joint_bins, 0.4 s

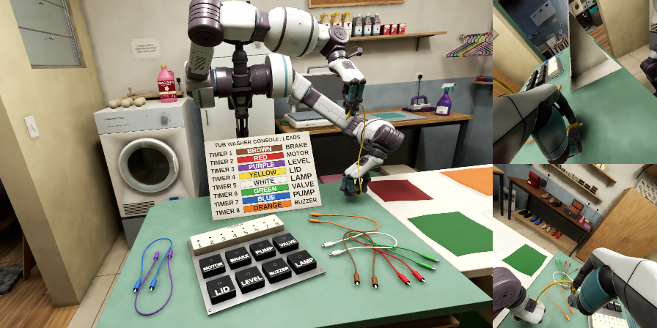R joints 136 -5 -98 97 80 -84 104, 565 322 365, -1 0 -100, 100 -1 -1, 0, tips 22 44 153, 25 71 155, 9 55 79. L joints 25 53 -6 107 86 -81 -57, 548 372 21, 0 0 -100, -26 97 0, 0, tips 23 -43 133, 27 -70 136, 9 -56 78. Torso joints 508. Base. Camera 1442 -127 536, -93 8 -35, 11 99 -7

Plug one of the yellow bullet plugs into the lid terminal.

128 128 128 128 128 128 128 0 128 128 128 128 128 128 128 128 128 128 128 128 128 128 128 128 10 128 132 128 127 123 128 128 128 132 128 128 128 128
